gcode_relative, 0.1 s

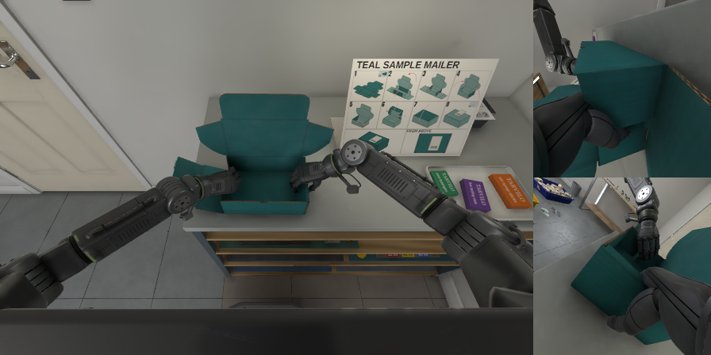R 476 -110 24, 1 14 -99, 2 99 14, 26, tips 13 20 105, 18 59 106, 4 59 105, -10 59 102, -23 61 92. L 503 113 37, 76 -4 -65, 5 100 -1, 0, tips 13 -38 102, 18 -48 105, 3 -47 104, -11 -45 102, -24 -46 92. Base. Head 0 57. Camera 120 1 646, 54 0 -84, 0 -100 0

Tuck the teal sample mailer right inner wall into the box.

T1 G91 G1 X-0.1 Y0.6 Z12.5 A-1.4 B0.1 C0.0 S34.0
T1 M100 (thumb) -0.2 -4.2 -0.4
T1 M100 (index) 0.0 5.4 -0.4
T1 M100 (middle) 0.0 5.3 -0.4
T1 M100 (ring) 0.0 5.2 0.1
T1 M100 (little) -0.3 4.4 0.1
